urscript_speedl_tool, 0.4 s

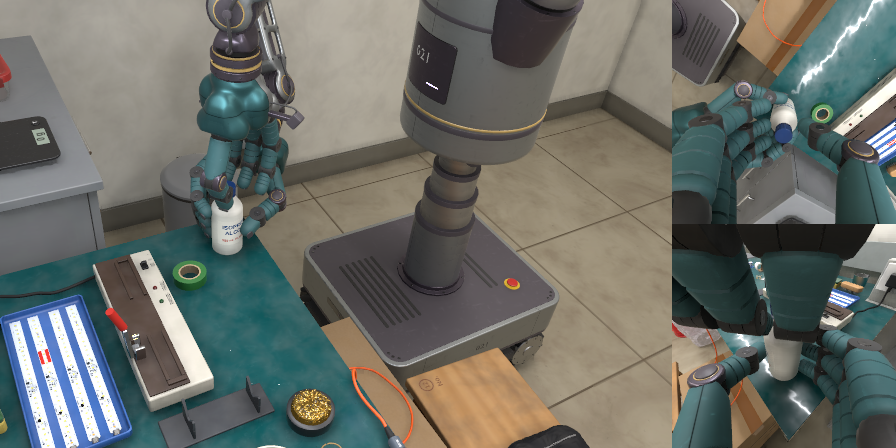R -131 845 1021, -18 34 -92, -98 0 19, 53, tips 0 -42 232, 37 36 234, 0 40 234, -37 38 234. L -116 751 1007, -1 100 -1, -35 -1 -94, 46, tips 0 39 231, 37 -33 234, 0 -35 234, -37 -36 234. Camera 907, 6 63 77, 100 -9 0

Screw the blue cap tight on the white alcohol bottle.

speedl(in_tool([0.003, 0.001, 0.000, 0.00, 0.00, 0.00]), a=5) # right
rq_move(207) # right
set_thumb([0.000, -0.026, 0.010]) # right
set_index([0.000, 0.010, 0.003]) # right
set_middle([0.000, 0.013, 0.003]) # right
set_ring([0.000, 0.012, 0.004]) # right
speedl(in_tool([0.000, 0.001, -0.011, 0.00, 0.00, 0.00]), a=5) # left
rq_move(189) # left
set_thumb([0.000, 0.018, 0.000]) # left
set_index([0.000, -0.018, 0.001]) # left
set_middle([0.000, -0.018, 0.000]) # left
set_ring([0.000, -0.015, 0.000]) # left
